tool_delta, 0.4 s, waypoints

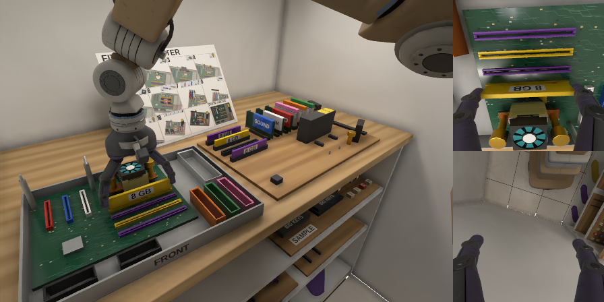R 888 0 274, 0 100 0, -79 0 61, 126, tips 0 -74 146, 0 74 147. L -178 337 430, -2 100 2, -83 -1 -56, 126, tips 0 71 147, 0 -73 146. Base. Camera 378, 1 49 87, 100 -2 0

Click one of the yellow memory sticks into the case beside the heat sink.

R500501499500500500500 L502499514500501500486t500454503i500572497 B500500500
